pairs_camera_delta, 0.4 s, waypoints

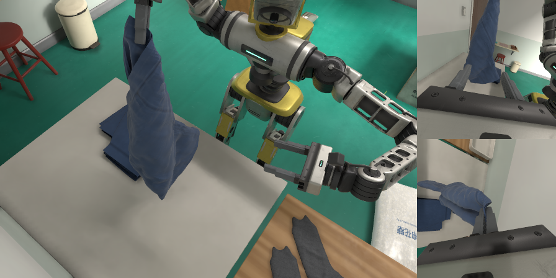R -137 -206 632, -14 93 33, -9 32 -94, 3. L 158 41 747, -90 -27 35, 43 -74 52, 67. Base. Camera 1052, 2 -57 -82

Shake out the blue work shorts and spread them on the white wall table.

R: position x=-2 y=+2 z=-3 rotation rx=+3.4 ry=-13.7 rz=-0.8 grip=-3 | L: position x=+0 y=+0 z=+0 | base forward=+0 left=+0 turn_left=+0.0
